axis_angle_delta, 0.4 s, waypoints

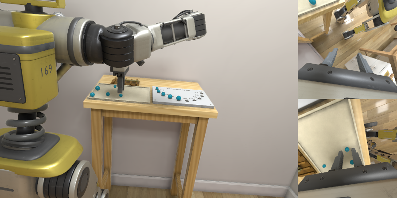R 350 -161 38, 0 -1 -100, -100 -4 0, 27. L 386 161 105, -46 -11 -88, -75 59 32, 60. Base. Camera -505 -369 358, 92 9 -38, 13 -99 9

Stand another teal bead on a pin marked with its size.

right position: 0.1 -0.2 -2.4; rotation: 0.92 0.33 0.21 0.2
left position: 0.0 0.0 0.0
base: 0.0 0.0 0.0
